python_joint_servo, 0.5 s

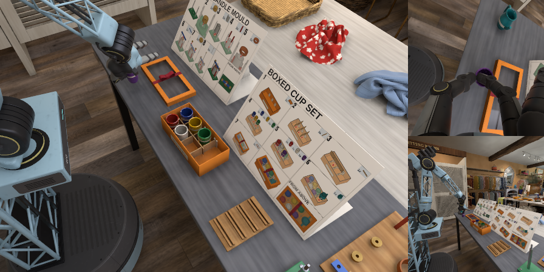R joints 9 3 20 141 50 41 -58, 433 219 93, 1 53 -85, 87 41 27, 0, tips 0 -12 175, 30 126 155, 0 10 177, -30 126 155. Torso joints 335. Base. Camera 415 -714 863, 20 57 -80, 94 -33 0
arm.servo_j([0.155, 0.053, 0.350, 2.454, 0.880, 0.719, -1.016])
arm.gripper.move(0.000)
arm.move_thumb(0.000, -0.012, 0.175)
arm.move_index(0.030, 0.126, 0.155)
arm.move_middle(0.000, 0.010, 0.177)
arm.move_ring(-0.030, 0.126, 0.155)
torso.move(0.335)
base.move(0.000, 0.000, 0.000)

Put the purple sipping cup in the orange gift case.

arm.servo_j([0.318, -0.119, 0.161, 2.426, 0.893, 0.923, -1.574])
arm.move_thumb(0.000, -0.002, 0.170)
arm.move_index(0.030, 0.127, 0.156)
arm.move_middle(0.000, -0.006, 0.170)
arm.move_ring(-0.030, 0.126, 0.156)
